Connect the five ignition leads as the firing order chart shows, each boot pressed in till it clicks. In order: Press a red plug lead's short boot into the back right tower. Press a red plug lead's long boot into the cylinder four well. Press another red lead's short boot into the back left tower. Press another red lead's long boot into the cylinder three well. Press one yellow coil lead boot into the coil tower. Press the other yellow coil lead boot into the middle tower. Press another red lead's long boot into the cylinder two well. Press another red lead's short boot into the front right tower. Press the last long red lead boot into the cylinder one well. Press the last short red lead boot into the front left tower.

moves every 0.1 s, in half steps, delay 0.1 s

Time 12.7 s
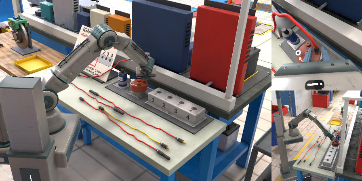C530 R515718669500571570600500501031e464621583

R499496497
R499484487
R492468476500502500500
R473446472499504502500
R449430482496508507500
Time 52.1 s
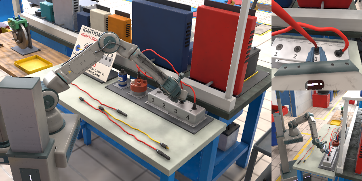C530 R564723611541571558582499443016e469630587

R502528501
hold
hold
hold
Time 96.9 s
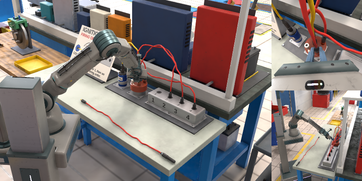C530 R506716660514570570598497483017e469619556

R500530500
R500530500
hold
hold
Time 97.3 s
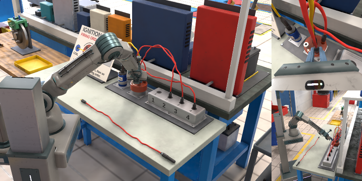C530 R506718660514569571598497483017e472622555

R500510500
R500498500
R500496500
hold
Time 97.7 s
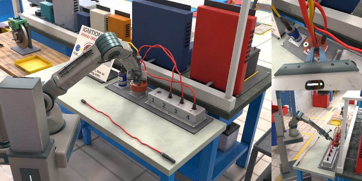C530 R506718660514570570599498483017e471621556

hold
R500498500
hold
hold
hold
R500500500
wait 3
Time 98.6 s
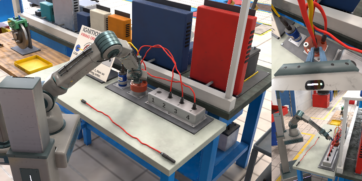C530 R506718660514571569599498483017e470621557

R500500500500500500514
hold
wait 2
R499496497
R496484488
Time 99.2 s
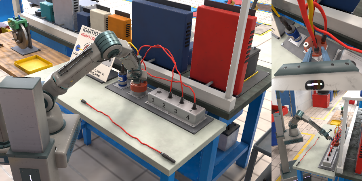C530 R506718660514571569599498483031e470621557

R494470469
R493456439497498501500
R495448412491496499500
R497450387477490494500
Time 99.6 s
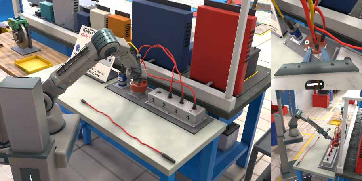C530 R505713654513571569599498483031e466616552

R500460372463482490500
R504470362453478487500
R509480359447476486500
R513488356445476485500
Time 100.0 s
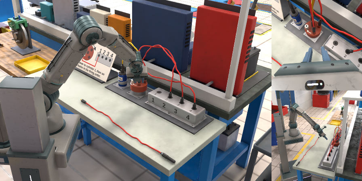C530 R506704629512584553599489495031e449601549

R516494356445476485503
R519502355446478487500
R520508357446478487500
R525516360445476485500
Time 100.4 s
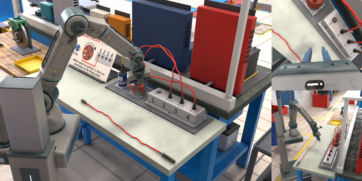C530 R509703600516596522596480518034e437594552

R528522359445476485500
R530530363445478485500
R532538367445478485503
R536546372444476483500
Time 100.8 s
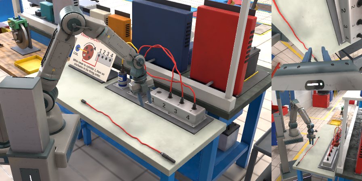C530 R514707572525596490590481540034e436594555

R538552376444476483500
R539562386445476485500e562542554
R541568397450478485500e572558576
R540574413460482487500e579570573
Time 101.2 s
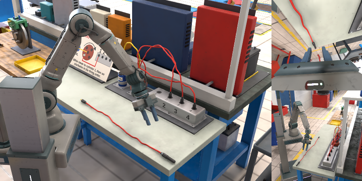C530 R521718547539583461580491560037e445599562

R534576432472486491500
R524564451485492494500
R515546471
R507524490
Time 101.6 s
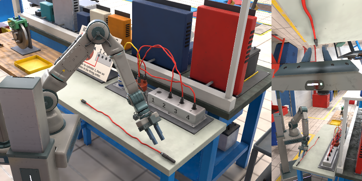C530 R528733532547572449573500568037e460613572

hold
hold
hold
hold
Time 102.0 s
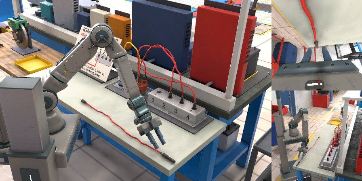C530 R528736530548571449573500568037e463615572

R504504498
R507510493502498501500
R512522486502498504500
R515528481504498505500
R518532481505498503500
